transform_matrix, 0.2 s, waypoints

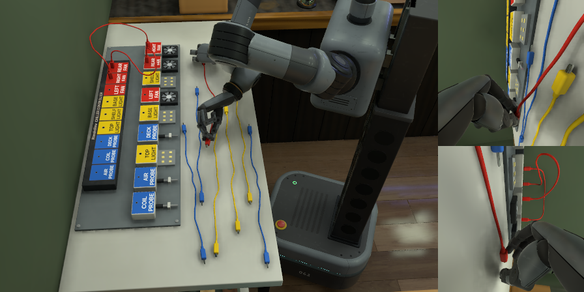R 560 -92 20, 40 -69 -60, 91 37 18, 28, tips 17 25 123, 26 69 124, 6 69 124, -13 40 67. L 386 307 54, -22 76 -61, -90 -40 -17, 0, tips 14 -38 125, 24 -59 127, 6 -45 122, -14 -44 56. Base. Camera 31 1182 1040, 23 -63 -74, -94 -35 0
right matrix: -0.097 0.912 0.400 0.560 0.617 0.370 -0.695 -0.092 -0.781 0.180 -0.598 0.020; gripper: 0.028; thumb: 0.017 0.025 0.123; index: 0.026 0.069 0.124; middle: 0.006 0.069 0.124; ring: -0.013 0.040 0.067
left matrix: 0.375 -0.901 -0.219 0.386 -0.513 -0.399 0.760 0.307 -0.772 -0.173 -0.611 0.054; gripper: 0.000; thumb: 0.014 -0.038 0.125; index: 0.024 -0.059 0.127; middle: 0.006 -0.045 0.122; ring: -0.014 -0.044 0.056
base: 0.000 0.000 0.000

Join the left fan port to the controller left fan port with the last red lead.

right matrix: -0.096 0.911 0.400 0.560 0.617 0.370 -0.694 -0.092 -0.781 0.180 -0.598 0.042; gripper: 0.021; thumb: 0.017 0.031 0.122; index: 0.026 0.066 0.124; middle: 0.006 0.066 0.124
left matrix: 0.375 -0.901 -0.219 0.386 -0.513 -0.399 0.760 0.306 -0.772 -0.173 -0.611 0.054; thumb: 0.020 -0.068 0.112; index: 0.023 -0.036 0.119; middle: 0.006 -0.039 0.119
